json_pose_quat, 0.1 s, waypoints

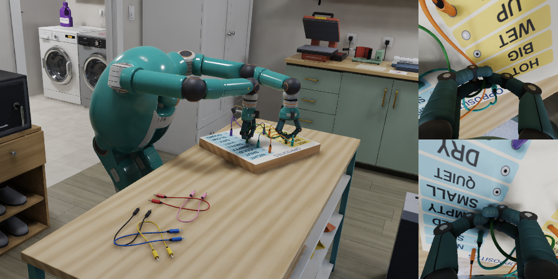R 517 67 65, 1 0 -100, -3 100 0, 0, tips 0 -7 128, 12 -1 127, -12 -2 127. L 664 174 69, 4 0 -100, 77 64 3, 0, tips 0 7 130, 12 -2 129, -12 0 129. Base. Camera 1202 -1532 705, -45 82 -35, 87 50 6
{"right": {"position": [0.517, 0.067, 0.065], "rotation": [0.007, -0.013, 1.000, 0.002], "gripper": 0.000, "thumb": [0.000, -0.007, 0.128], "index": [0.012, -0.001, 0.127], "middle": [-0.012, -0.002, 0.127]}, "left": {"position": [0.664, 0.174, 0.069], "rotation": [0.016, 0.427, 0.904, 0.010], "gripper": 0.000, "thumb": [0.000, 0.007, 0.130], "index": [0.012, -0.002, 0.129], "middle": [-0.012, 0.000, 0.129]}, "base": [0.000, 0.000, 0.000]}

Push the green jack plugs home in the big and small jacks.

{"right": {"position": [0.517, 0.067, 0.060], "rotation": [0.006, -0.013, 1.000, -0.002], "thumb": [0.000, -0.012, 0.129], "index": [0.012, 0.009, 0.130], "middle": [-0.012, 0.008, 0.131]}, "left": {"position": [0.666, 0.172, 0.071], "rotation": [0.018, 0.424, 0.905, 0.009], "thumb": [0.000, 0.010, 0.128], "index": [0.012, -0.009, 0.130], "middle": [-0.012, -0.008, 0.130]}, "base": [0.000, 0.001, 0.000]}
